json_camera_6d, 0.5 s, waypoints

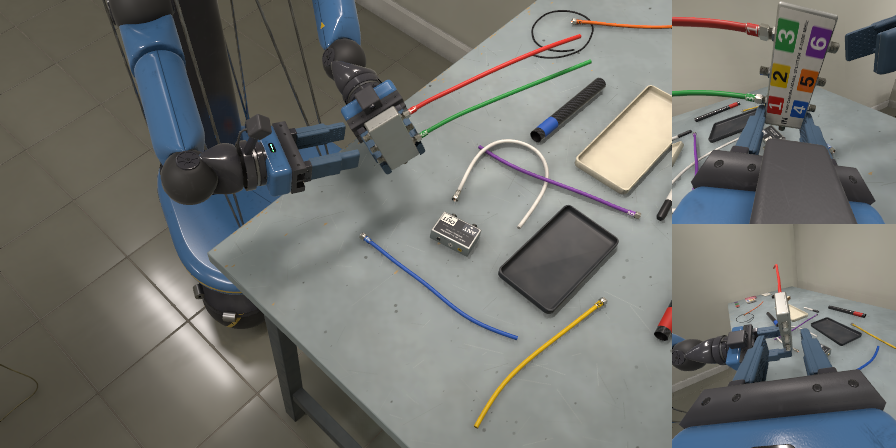R 10 -113 962, 93 -22 28, 35 76 -55, 46. L 101 -109 1039, 39 77 -50, -85 51 12, 49. Base. Camera 932, -1 -56 -83
{"right": {"position": [0.010, -0.113, 0.962], "rotation": [0.092, -0.614, -0.784, 0.349, 0.757, -0.552], "gripper": 0.046}, "left": {"position": [0.101, -0.109, 1.039], "rotation": [-0.350, -0.379, -0.857, -0.852, 0.509, 0.123], "gripper": 0.049}, "base": [0.000, 0.000, 0.000]}

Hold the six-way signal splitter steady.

{"right": {"position": [0.023, -0.118, 0.965], "rotation": [0.091, -0.609, -0.788, 0.345, 0.762, -0.549], "gripper": 0.046}, "left": {"position": [0.098, -0.111, 1.034], "rotation": [-0.385, -0.412, -0.826, -0.855, 0.497, 0.151], "gripper": 0.040}, "base": [0.000, 0.000, 0.000]}
